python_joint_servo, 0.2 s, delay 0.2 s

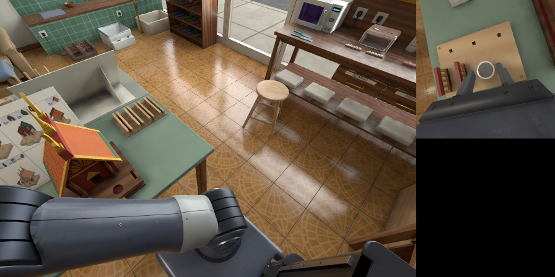R joints -64 53 70 -39 49 89, 418 480 64, 53 -2 -85, -2 -100 1, 51. Torso joints 466. Base. Camera -6 103 684, 43 -43 -79, -70 -71 0
arm.servo_j([-1.109, 0.926, 1.224, -0.683, 0.862, 1.549])
arm.gripper.move(0.051)
torso.move(0.466)
base.move(0.000, 0.000, 0.000)

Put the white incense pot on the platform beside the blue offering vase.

arm.servo_j([-1.097, 0.951, 1.215, -0.693, 0.841, 1.553])
